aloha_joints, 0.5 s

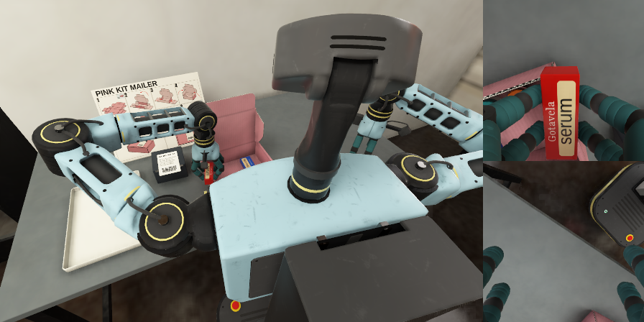R joints 99 97 -77 140 -74 106 89, 289 -329 200, 0 -1 -100, -71 71 -1, 102, tips 19 -59 131, 19 59 131, -19 58 131, -19 -59 131. L joints 110 49 -108 124 -81 81 153, 382 151 121, 0 2 -100, 16 99 2, 22, tips 19 17 131, 19 -21 131, -19 -21 131, -19 18 131. Torso joints 641. Base. Camera -160 160 701, 69 -16 -70, -22 -97 0
[1.915, 0.855, -1.888, 2.163, -1.417, 1.420, 2.672, 0.20, 0.019, 0.017, 0.131, 0.019, -0.021, 0.131, -0.019, -0.021, 0.131, -0.019, 0.018, 0.131, 1.733, 1.701, -1.339, 2.444, -1.285, 1.842, 1.560, 0.91, 0.019, -0.059, 0.131, 0.019, 0.059, 0.131, -0.019, 0.058, 0.131, -0.019, -0.059, 0.131, 0.641, 0.000, 0.000, 0.000]

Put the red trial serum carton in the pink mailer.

[1.782, 0.382, -1.846, 1.643, -1.390, 1.365, 2.823, 0.07, 0.019, 0.004, 0.125, 0.019, -0.001, 0.123, -0.019, -0.001, 0.123, -0.019, 0.000, 0.123, 1.733, 1.703, -1.339, 2.445, -1.283, 1.841, 1.560, 0.91, 0.019, -0.059, 0.131, 0.019, 0.058, 0.131, -0.019, 0.058, 0.131, -0.019, -0.059, 0.131, 0.641, 0.000, 0.000, -0.001]
